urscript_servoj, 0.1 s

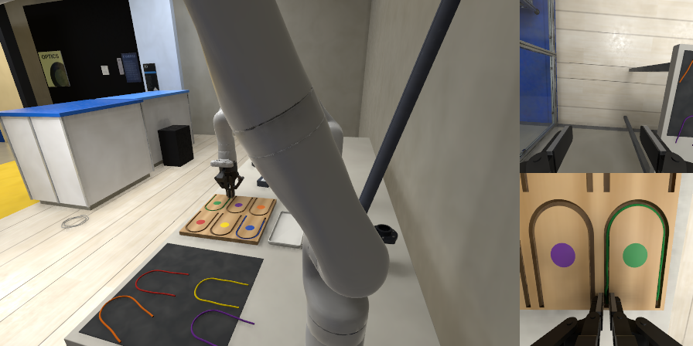R joints -3 37 -6 115 8 29 78, 458 -318 40, 0 0 -100, 100 -4 0, 8. L joints -24 27 18 88 -9 67 -137, 446 606 228, 0 0 -100, 0 -100 0, 85. Camera 97 656 524, 21 -91 -36, -98 -21 -4
servoj([-0.0486, 0.6388, -0.1082, 2.0083, 0.1385, 0.5042, 1.3689]) # right
rq_move(231) # right
servoj([-0.4183, 0.4648, 0.3124, 1.5349, -0.1505, 1.1653, -2.3832]) # left
rq_move(0) # left

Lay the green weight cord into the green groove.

servoj([-0.0515, 0.6251, -0.1121, 2.0050, 0.1366, 0.5213, 1.3705]) # right
rq_move(207) # right
